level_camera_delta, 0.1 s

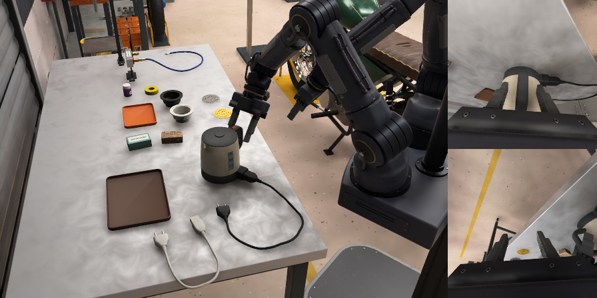R 217 686 1163, -36 89 27, -61 0 -79, 55. L 32 722 1087, -36 81 -46, 79 0 -61, 55. Camera 1661, -1 58 81, 100 2 0

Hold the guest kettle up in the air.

R500500500 L494528491500501500500
